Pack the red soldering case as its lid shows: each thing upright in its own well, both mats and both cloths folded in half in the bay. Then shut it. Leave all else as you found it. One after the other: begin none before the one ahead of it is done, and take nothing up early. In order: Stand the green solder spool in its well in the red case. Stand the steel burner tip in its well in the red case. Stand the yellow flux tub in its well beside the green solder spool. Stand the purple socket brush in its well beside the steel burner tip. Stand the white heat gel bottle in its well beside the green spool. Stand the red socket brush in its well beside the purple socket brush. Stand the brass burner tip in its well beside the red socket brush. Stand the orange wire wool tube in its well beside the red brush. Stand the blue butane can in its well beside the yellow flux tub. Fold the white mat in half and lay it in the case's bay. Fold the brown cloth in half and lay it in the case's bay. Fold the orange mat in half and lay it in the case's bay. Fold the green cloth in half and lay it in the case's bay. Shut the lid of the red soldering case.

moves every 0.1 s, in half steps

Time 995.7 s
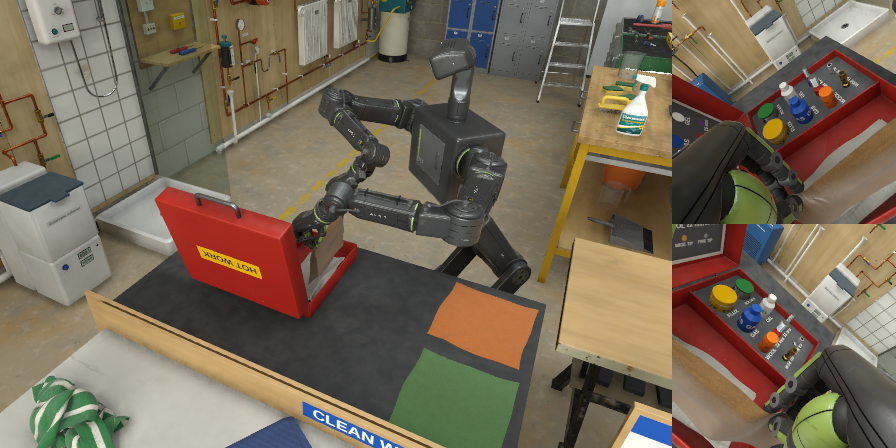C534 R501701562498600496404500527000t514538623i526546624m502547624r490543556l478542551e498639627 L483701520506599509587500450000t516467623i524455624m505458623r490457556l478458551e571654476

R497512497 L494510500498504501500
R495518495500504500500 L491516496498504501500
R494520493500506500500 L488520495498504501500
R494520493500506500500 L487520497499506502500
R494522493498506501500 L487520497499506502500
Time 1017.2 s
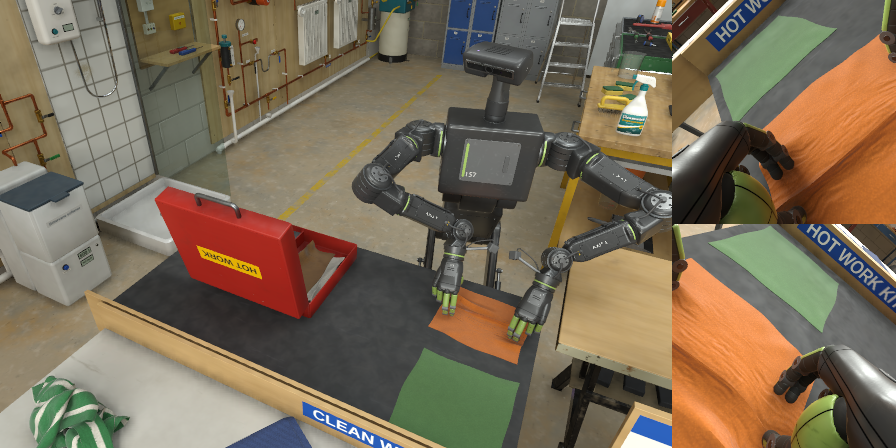C534 R584747506504600497462499408035t515523624i523574626m506573625r490541565l478539559e524664539 L625748484495600503562501579036t515477624i524425625m506428625r490460565l479460558e712669515

Rt500489500m500505501 Li500501500m500494501
Rt500497500m500505501r500500501 L501500502t500506500i500501500
R499500502t500503500
Rt500505500 Lt500503500
Rt500504500 Lt500501500
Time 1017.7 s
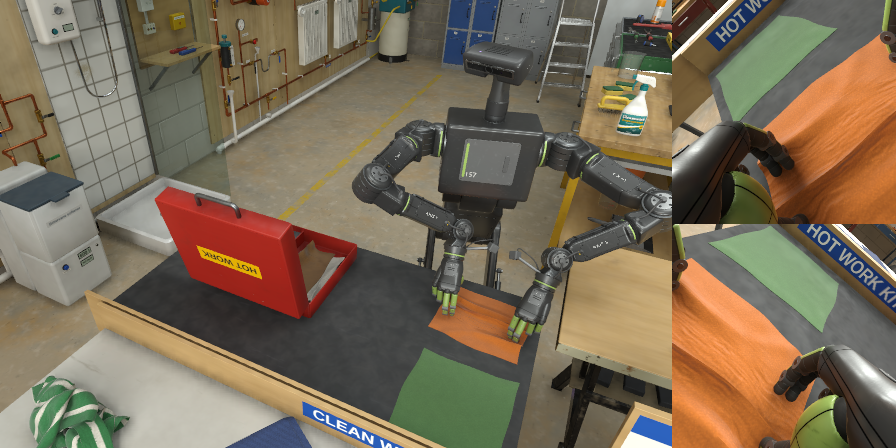C534 R584747506504600498462499408043t515517624i523574626m506575626r490540566l478539559e524664539 L625747484495600503562500579045t515484624i524425625m506424625r490460566l478461560e712669515

Lm500499501
Lt500499501
Rt500501500
Rt500505500i500494500m500496500 Lt500498500
R501502502m500495500 L501504502m500500501
R501504502t500505500i500494500m500494500 Lt500498499
R502504506t500504500i500494500m500494500 L501504504t500497500m500501500
R502504508t500504500i500494500m500499500 Lt500497500
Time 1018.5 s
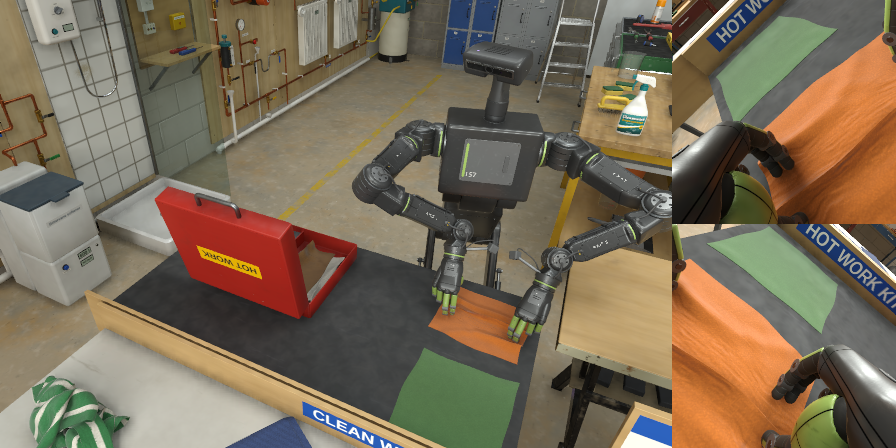C534 R584747506504600497461499408031t515523625i523567626m507573626r490540566l478539559e524664539 L625747484495600503562501579042t515482624i524425625m506424626r490460566l478461560e712669515

R503504510t500505500i500494500 Lt500497500
Rt500505500i500493500 L502504506
R505504509t500505500i500493500
Rt500505500i500493500m500498500 Lm500502500
R505504509t500505499i500493499m500498499 Lt500497500m500503500
